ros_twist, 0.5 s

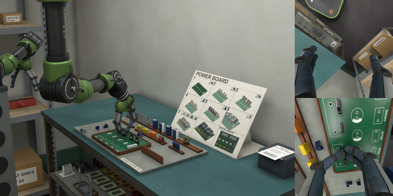R 449 -146 50, -5 0 -100, -96 26 5, 5, tips 0 -12 146, 12 11 147, -12 11 147. L 324 412 175, 0 0 -100, -35 94 0, 126, tips 0 75 145, 12 -74 147, -12 -74 147. Base. Camera -685 -1256 654, 73 63 -28, 65 -76 0

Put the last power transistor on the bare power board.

right_twist: {linear: {x: -0.001, y: 0.001, z: 0.017}, angular: {x: 0.00, y: 0.00, z: 0.00}}
right_gripper: {position: 0.013}
right_thumb: {thumb_x: 0.000, thumb_y: -0.003, thumb_z: -0.001}
right_index: {index_x: 0.000, index_y: 0.004, index_z: 0.000}
right_middle: {middle_x: 0.000, middle_y: 0.002, middle_z: 0.000}
left_twist: {linear: {x: 0.000, y: 0.000, z: 0.000}, angular: {x: 0.00, y: 0.00, z: 0.00}}
left_gripper: {position: 0.126}
left_thumb: {thumb_x: 0.000, thumb_y: 0.000, thumb_z: 0.000}
left_index: {index_x: 0.000, index_y: 0.000, index_z: 0.000}
left_middle: {middle_x: 0.000, middle_y: 0.000, middle_z: 0.000}
cmd_vel: {linear: {x: 0.000, y: 0.000}, angular: {z: 0.000}}
